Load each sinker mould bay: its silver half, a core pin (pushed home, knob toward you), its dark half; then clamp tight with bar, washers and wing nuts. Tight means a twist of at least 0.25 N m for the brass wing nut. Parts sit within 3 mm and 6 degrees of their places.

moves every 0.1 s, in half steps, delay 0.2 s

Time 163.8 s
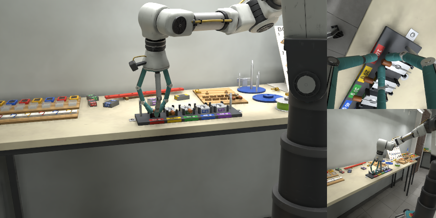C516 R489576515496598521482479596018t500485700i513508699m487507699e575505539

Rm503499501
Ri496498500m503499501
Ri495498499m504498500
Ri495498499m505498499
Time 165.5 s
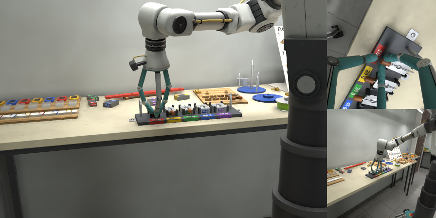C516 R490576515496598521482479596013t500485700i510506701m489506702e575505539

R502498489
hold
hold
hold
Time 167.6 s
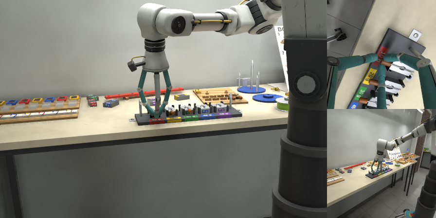C516 R490577513497598519487481597013t500485700i510505701m490506702e574506538

Rm507499498
hold
R499498497
hold
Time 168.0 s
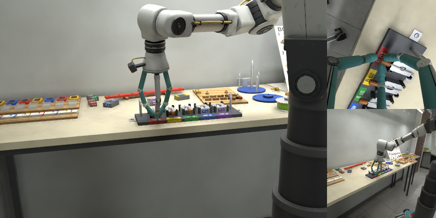C516 R490578513498598519487481597013t500485700i510506701m490506702e574506538

Ri493499498
hold
R499498497500498500500
R499496497
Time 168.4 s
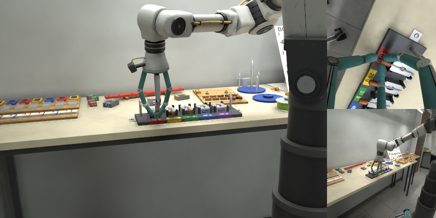C516 R490578513498598519487481597013t500485700i510506701m490506702e574507538

hold
R501494498500498500500
hold
hold
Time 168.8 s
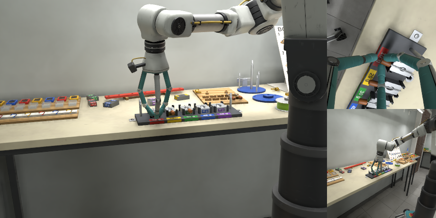C516 R490578513498598519486481597013t500485700i510506701m490506702e574506538

hold
hold
R499498497
R499500497
hold
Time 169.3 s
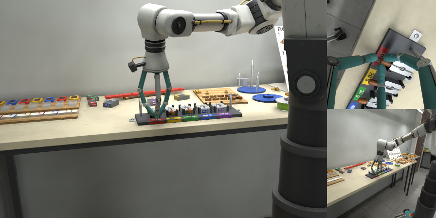C516 R490577513497598519486481597013t500485700i510505701m490506702e574506538

R501500496
hold
R502498494
Re499494504
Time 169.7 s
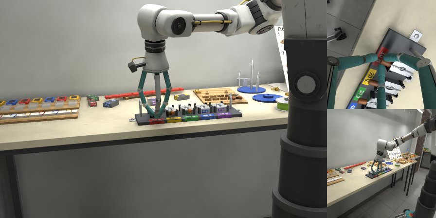C516 R490578513497598519486481597013t500485700i510506701m489506702e574506538

hold
R501498496
hold
hold
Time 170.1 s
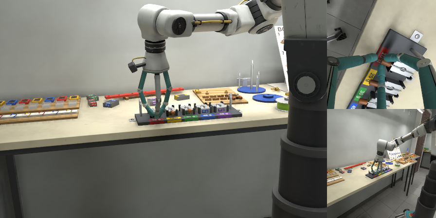C516 R490578513497598519486481597013t500485700i510506701m489506702e574506538

hold
R499498497500498500500
R499496497498496499500
R500496500496496499500
R500496500491498499500
R500496500
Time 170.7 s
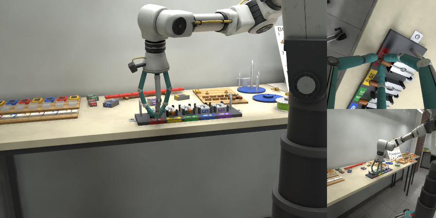C516 R490578513497598518485481597013t500485700i510506701m489506702e574506539

hold
hold
hold
hold
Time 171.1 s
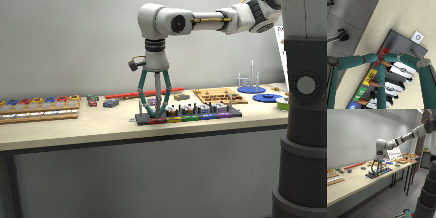C516 R490577513498599515484485598013t500485700i510506701m489506702e575505539

R500498500
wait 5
Ri496500499m504500499
Ri500501500m500501500
Rt500499500i501501500m499501500
Rt500498500i502501500m499501500
Rt500497500i502501500m498501500
Rt500497500i502502500m498502500
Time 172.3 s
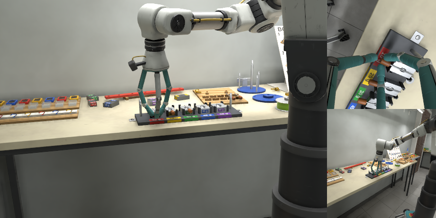C516 R490577513498599515484485598017t500483700i512506701m487506702e575505539

Rt500499500i502502500m498502500
Rt500501500i502502499m497502499
Rt500503500i501501499m499501498
Ri500500499m500500498
R501494496m501500499
R501490496m501500500
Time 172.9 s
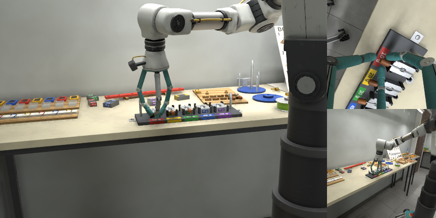C516 R490577513498599515484485598021t500484700i514508700m485508700e575505539

R501482503492498497500m501500500
R498474518477496495500
R496472524470496495500
hold
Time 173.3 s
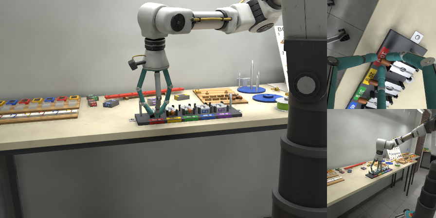C516 R490576513498599513484487598019t500484700i514508700m486508700e575504540

hold
hold
R499496497497500501500
hold
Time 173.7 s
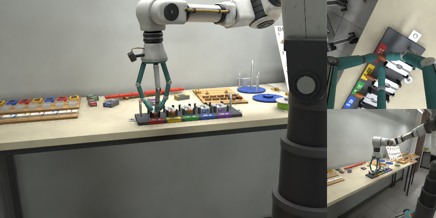C516 R489574515500600501482499598019t500484700i514508700m486508700e577502541

hold
hold
R496496517t500505500i495497500m505497500
R494496534
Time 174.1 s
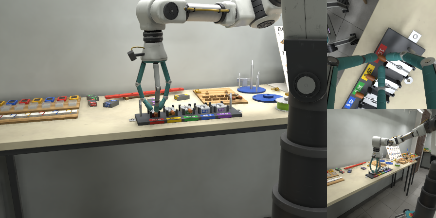C516 R489573515500600500482500598019t500484700i514508700m486508700e577502541

R492498552t500505500i495497500m505497500
R490502556t500505500i494497500m505497500
R493506548t500505500i495497500m505497500
R494510534t500505500i495497500m505497500
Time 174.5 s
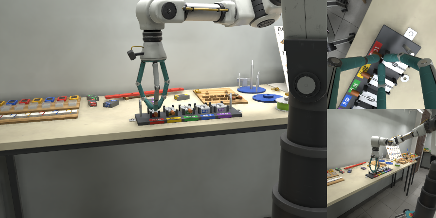C516 R489573520500600500482500598007t500490700i508505700m492505700e578501542

R497510519t500502500i497498499m503499499
R497510508t500514494i482489491m518490491
R499512502t500508497i489494495m510494495
R498514499t500505498i492496497m507496497
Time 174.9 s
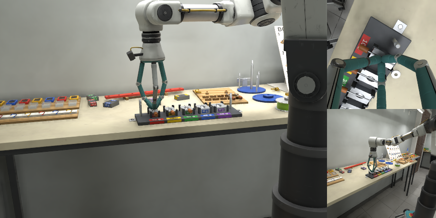C516 R488575526500600500482500598000t500494700i505503700m495503700e578501542

R499518497
R499520497t500512496i483490493m516491493
Rt500529486i462478477m538478477
R501520498t500541477i450471463m551471463
